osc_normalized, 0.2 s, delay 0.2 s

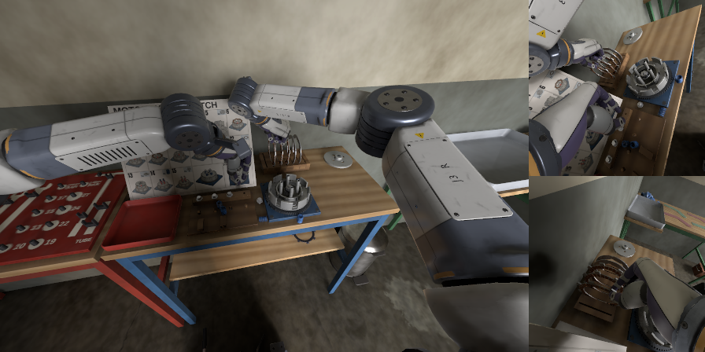R 700 -152 974, 37 2 -93, -1 -100 -2, 0, tips 15 38 125, 17 53 126, 6 44 74, -10 40 66, -21 39 59. L 510 -17 978, 1 0 -100, -74 67 -1, 2, tips 15 -34 125, 16 -59 125, 7 -44 75, -10 -40 66, -21 -39 60. Base. Camera 133 -15 1306, 75 -13 -65, -18 -98 0

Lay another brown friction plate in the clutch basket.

[0.000, -0.001, 0.018, 0.000, 0.000, 0.000, 1.00, 0.000, 0.000, 0.000, 0.000, 0.000, 0.000, 0.000, 0.001, -0.015, 0.000, 0.000, -0.015, 0.005, 0.007, -0.008, 0.000, 0.000, 0.000, 0.000, 0.000, 0.000, 0.95, 0.000, 0.000, 0.000, 0.000, 0.000, 0.000, 0.000, 0.000, 0.000, 0.000, 0.000, 0.000, 0.000, 0.000, 0.000, 0.000, 0.000, 0.000]
